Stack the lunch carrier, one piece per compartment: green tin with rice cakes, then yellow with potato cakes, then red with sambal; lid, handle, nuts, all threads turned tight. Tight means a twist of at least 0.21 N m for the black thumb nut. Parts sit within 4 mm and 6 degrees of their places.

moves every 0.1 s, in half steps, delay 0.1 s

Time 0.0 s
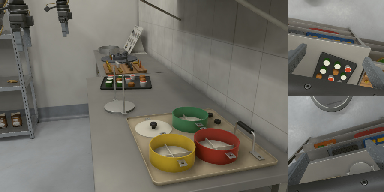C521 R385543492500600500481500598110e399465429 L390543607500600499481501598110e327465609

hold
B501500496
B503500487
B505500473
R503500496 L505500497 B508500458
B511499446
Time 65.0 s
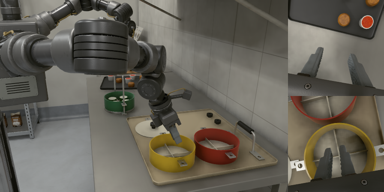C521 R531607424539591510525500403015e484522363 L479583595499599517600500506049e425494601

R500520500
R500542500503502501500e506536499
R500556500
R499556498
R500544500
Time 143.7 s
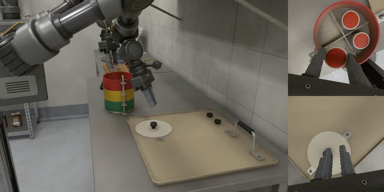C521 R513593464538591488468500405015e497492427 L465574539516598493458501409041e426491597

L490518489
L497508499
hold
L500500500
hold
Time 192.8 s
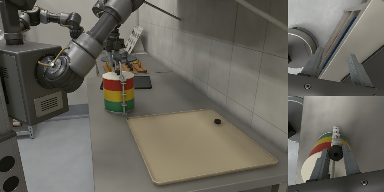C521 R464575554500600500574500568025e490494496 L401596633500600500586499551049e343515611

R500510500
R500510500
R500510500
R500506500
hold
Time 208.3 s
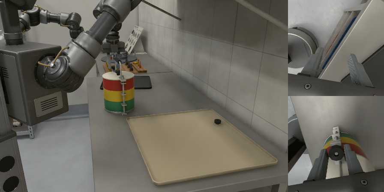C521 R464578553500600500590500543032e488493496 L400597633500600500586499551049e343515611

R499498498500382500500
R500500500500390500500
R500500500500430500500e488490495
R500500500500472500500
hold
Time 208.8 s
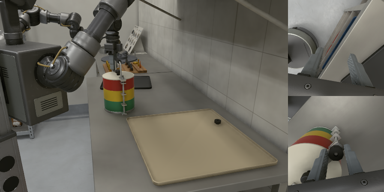C521 R464578554500600500521500598032e485489495 L400597633500600500586499551049e343515611

hold
hold
R500500500500546500492
R500500500500592500500
R502500499500618500500
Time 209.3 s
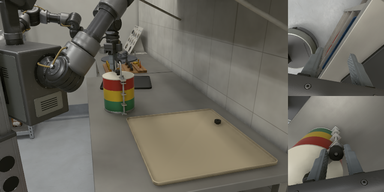C521 R464578553500600500538500593027e485489495 L400596633500600500586499551049e343515611

R502500499500620500500e514512502
R500500500500620500500
R500500500500618500496
R499500498500618500500
R499500498500618500500e511512504
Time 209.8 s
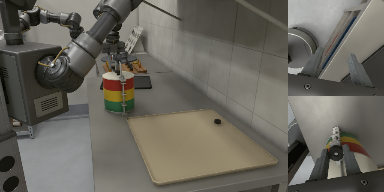C521 R464578554500600500600500504027e490494496 L401597633500600500586499551049e343515611

R499500498500618500500
R499500498500602500510
R499500498500526500505
R499500498500440500500e494490496
R499500498500392500500
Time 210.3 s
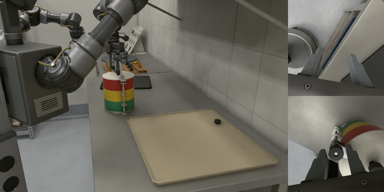C521 R465578553500600500588500453037e491496497 L401596633500600500586500551049e343515611

R498498501500382500500
R500500500500382500500e486484494
R500500500500382500500
R500500500500384500500
R500498500500382500500
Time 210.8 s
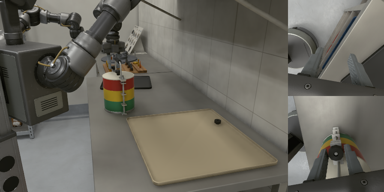C521 R464578553500600500586500552032e488492496 L401597633500600500586499551049e343515611

R500498500500384500500e485486492
R500500500500390500500
R500500500500428500500
R501502497500478500492
R502502499500540500500
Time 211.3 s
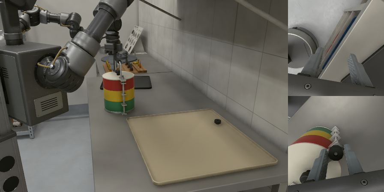C521 R464578554500600500520500598032e485490495 L400596633500600500586499551049e343515611

R502502499500588500500e513508503
R502500499500614500500
R502500499500618500500
R502500499500618500496
R500500500500618500500e511512504
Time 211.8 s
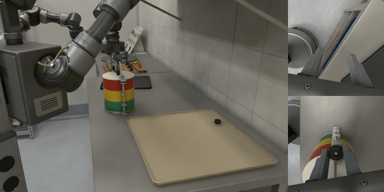C521 R464578553500600500585500553027e488492495 L400597633500600500586499551049e343515611

R500500500500618500500
R502500499500616500500
R502500499500616500500
R502500499500602500510e510510502
R502500499500526500505
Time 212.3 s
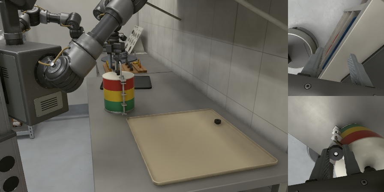C521 R464578553500600500589500454027e491496497 L400597633500600500586499551049e343515611

R502500499500442500500
R498500501500392500500
R498500501500384500500e486484494
R500500500500384500500
R500498500500382500500
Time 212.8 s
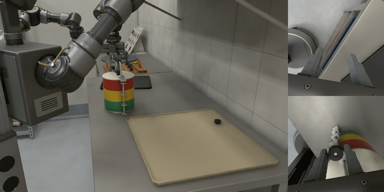C521 R465579553500600500599500512032e490494496 L401597633500600500586499551049e343515611

R499498498501382502500
R500500500501382502500e487482491
R500500500500384500500
R500500500502398499492
R499500498500476500500
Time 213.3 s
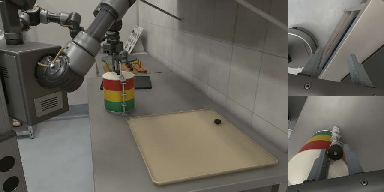C521 R465578553500600500541500591032e486490495 L401596633500600500586499551049e343514611

R500500500500560500500
R502500499500606500500
R502500499500616500500e513512503
R502500499500618500500
R500500500500618500500
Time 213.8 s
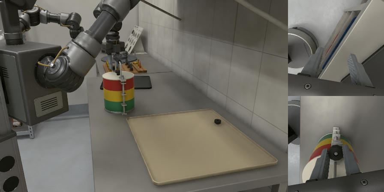C521 R464578553500600500590500543026e488493495 L400597633500600500586499551049e343515611

R502500499500616500500
R502500499500616500500e509512504
R502500499500618500500
R502500499500604500506
R502500499500526500500
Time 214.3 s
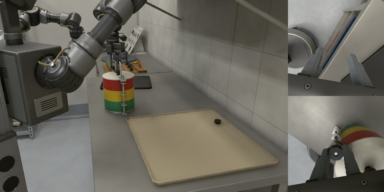C521 R464578553500600500589500454026e491496497 L400597633500600500586499551049e343515611

R502500499500442500500e492490497
R500500500500392500500
R497498499500382500500
R498498501500382500500
R500500500500384500500e486484494
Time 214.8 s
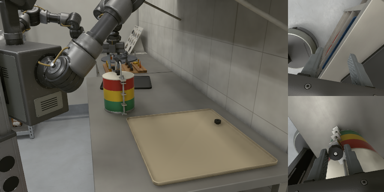C521 R465578553500600500599500512032e490494496 L400596633500600500586499551049e343515611

R500500500500382500500
R499500498500382500500
R499500498500380500500
R500500500500398500492e486486494
R500498500500474500500
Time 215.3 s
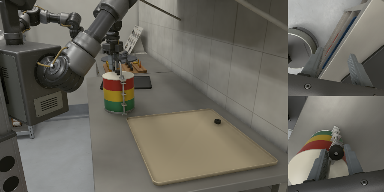C521 R465579553500600500541500591032e487491495 L400596633500600500586499551049e343515611

R500500500500560500500
R500500500501608502500
R500500500500616500500e515512504
R500500500500618500496
R500500500500618500500
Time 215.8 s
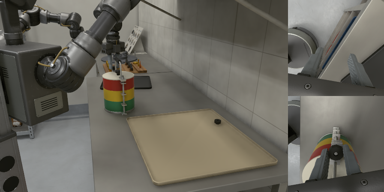C521 R465579553500600500585500553027e488492495 L401596633500600500586499551049e343515611

R500498500500618500500
R500498500500618500500e509510504
R500498500500616500500
R502498499500608500500
R502498499500570500500
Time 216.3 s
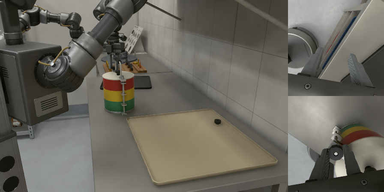C521 R464579553500600500589500454027e491496497 L400596633500600500586499551049e343514611

R502498499500530500500
hold
hold
R502498499500454500510
R502498499500408500505e486484494
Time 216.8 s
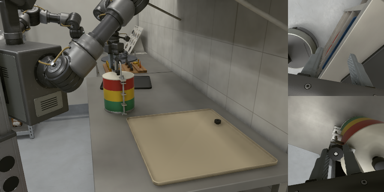C521 R464579553500600500578500437027e492497497 L400596633500600500586499551049e343514611

R502498499500384500500
R500500500500382500500
R498500501500382500500
R500500500500382500500e486484494
R500500500501384502500
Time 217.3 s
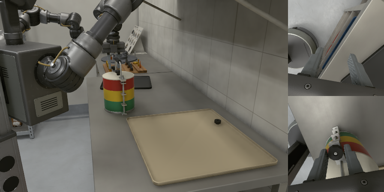C521 R465578553500600500595500532032e489494496 L401596633500600500586499551049e343515611

R500500500500384500500
R499500498500382500500
R500500500500390500500e485484492
R500500500501430502500
R500500500500480500492
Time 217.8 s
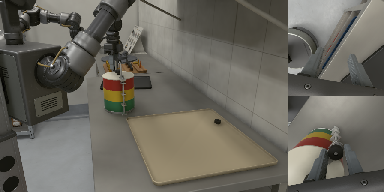C521 R465579553500600500526500597032e486490495 L401597633500600500586500551049e343515611

R500500500500540500500
R500500500500586500500
R500500500500612500500
R500500500500616500500e512512505
R500500500500618500496
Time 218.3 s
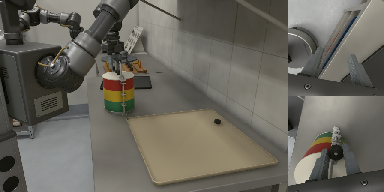C521 R464579553500600500573500569027e487492495 L401596633500600500586499551049e343515611

R500500500500618500500
R500500500500616500500
R500500500500614500500e509512504
R500500500500614500500
R500500500500600500510
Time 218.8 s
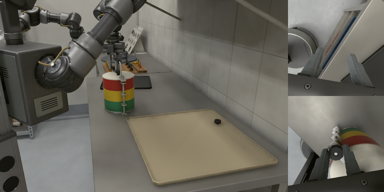C521 R464579553500600500596500473027e491495497 L400597633500600500586499551049e343515611

R500500500500526500505
R500500500500442500500e492490497
R500500500500394500500
R500498500500384500500
R500500500500384500500
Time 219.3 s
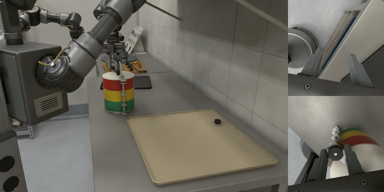C521 R464579553500600500600500491032e490495497 L400596633500600500586499551049e343515611

R500500500500384500500e485482492
R500500500500384500500
R499498498500384500500
R499500498500384500500
R500500500500400500492
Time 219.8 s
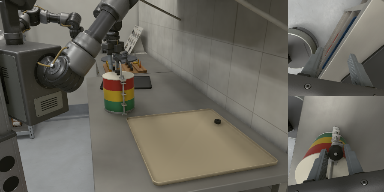C521 R464579553500600500559500581032e487491495 L400596633500600500586499551049e343515611

R500500500500474500500e496494496
R500500500500558500500
R500500500500606500500
R500500500500618500500
R500500500500616500500e513512503
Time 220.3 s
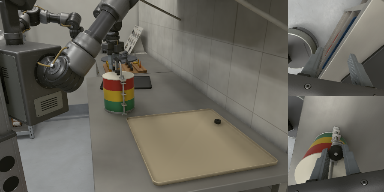C521 R464579553500600500579500561026e488492496 L401596633500600500586499551049e343515611

R500500500500618500500
R500500500500616500500
R500498500500616500500
R500498500500616500500e511510504
R500498500500602500506
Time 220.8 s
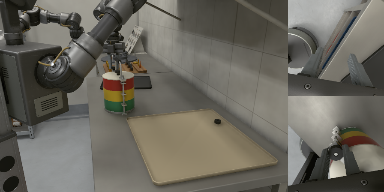C521 R464579553500600500596500474026e491495497 L401597633500600500586499551049e343515611

R500498500500526500500
R500498500500442500500
R500498500500394500500e487484493
R500500500500384500500
R500500500502382499500
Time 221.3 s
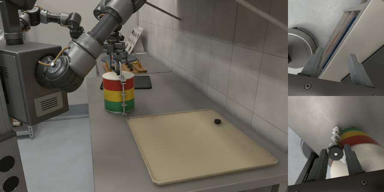C521 R465579553500600500600500491032e490495497 L401596633500600500586499551049e343515611

R500500500502382499500
R499500498500384500500e485484492
R501500497500384500500
R500500500500384500500
R500500500500400500492
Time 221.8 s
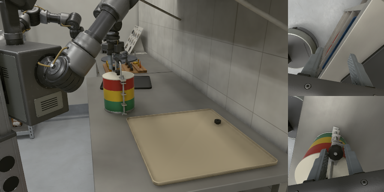C521 R465579553500600500559500581032e487491495 L400597633500600500586499551049e343515611

R500500500500474500500
R500500500500558500500e504504500
R500500500500606500500
R500500500500616500500
R500500500500618500496
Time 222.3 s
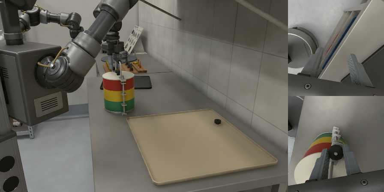C521 R465579553500600500573500568027e487491495 L400596633500600500586499551049e343515611

R500500500500614500500e512512505
R500500500501614502500
R500500500501618502500
R500500500500618500500e510512506
R500500500498608501500
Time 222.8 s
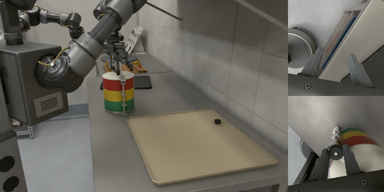C521 R464579553500600501596500473027e491495496 L400596633500600500586499551049e343515611

R500500500500572500500
R500500500500528500500
hold
hold
R500500500500500500510
R500500500500500500508
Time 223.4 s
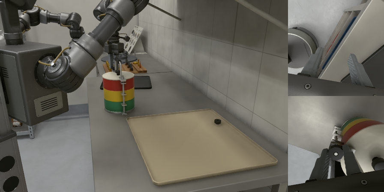C521 R464579553500600500577500436027e492497497 L400596633500600500586499551049e343515611

hold
hold
hold
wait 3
R502474499
R508452498500500500507
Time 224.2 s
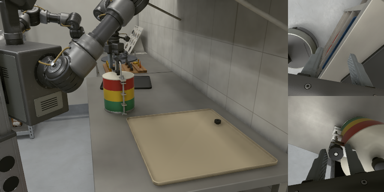C521 R464579553500600500577500436035e492497497 L401596633500600500586499551049e343515611

R535454489500504500500e488468463
R570476478500508500500e502474452
R596504472500510500500e527496451
R605526469500510500500e545518460
R606540466500510500500e551530463
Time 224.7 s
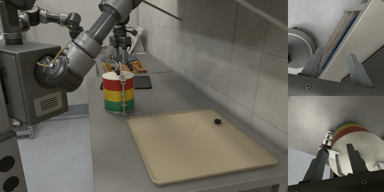C521 R476571550500600500574500433042e492492488 L400596633501600500586499551049e343515611

R605540465500510500500e548530462
R601540460499512498500
R599538457499512498500
R599540452499510498500
R599540448500510500500
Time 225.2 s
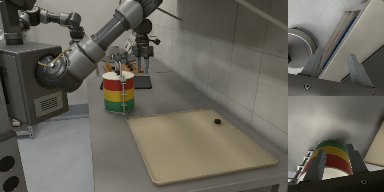C521 R503582541500600500567500426042e505500479 L400596633500600500586499551049e343515611

R595540445500510500500
R594540441502512499500
R589540441501512497500
R588540440499510498500
R590540439499510498500
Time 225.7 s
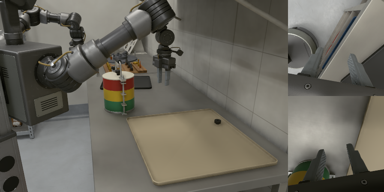C521 R528592526499600500560501420042e515510467 L401596633500600500586499551049e343515611

R591540436500512500500
R588540435500512500500
R589540433499510498500
R588540435499510498500e522548473
R588540435499510498500
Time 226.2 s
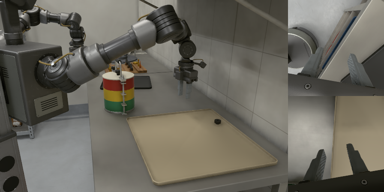C521 R551602510499600500552500415042e521519458 L401596633500600500586499551049e343515611

R590540434499512498500
R587538433499512498500e516546496
R581536439499510498500
R574534442500508500500
R560526459502506499500e510540520
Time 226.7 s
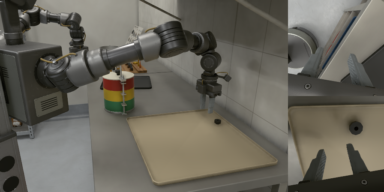C521 R573613493499600500544500410042e526531456 L401596633500600500586499551049e343515611

R540516473501506497500e507530514
R520508486
hold
hold
hold
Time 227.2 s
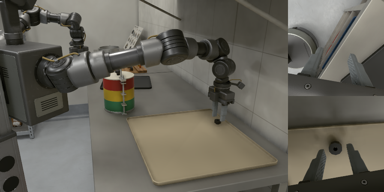C521 R582617486500600500540500408042e527537459 L401596633500600500586499551049e343515611

hold
R499512503
R499522503
R498526501
R500522500
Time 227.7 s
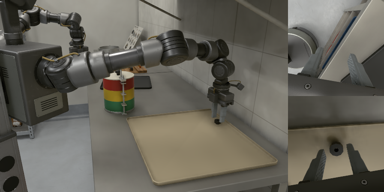C521 R582619487500600500540500408042e527538459 L400596633500600500586499551049e343515611

R500514500
hold
hold
R500498500500500500460
R500500500500500500460
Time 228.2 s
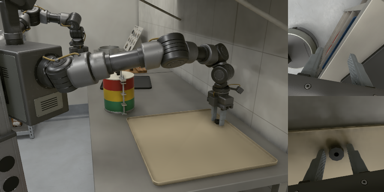C521 R582622487500600500540500408042e528540459 L401596633500600500586499551049e343515611

R500500500500500500460
R500500500500500500470
hold
hold
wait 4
R499480498500498500500
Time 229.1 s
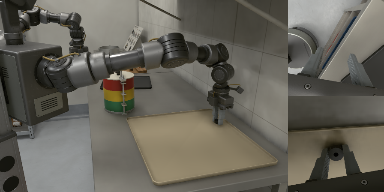C521 R582622487500600500540500408026e528540459 L401596633500600500586499551049e343515611

R499460498500492500500
R498454501500476500500
R494462501500458500500
R480464505500448500500
R462462508500446500500
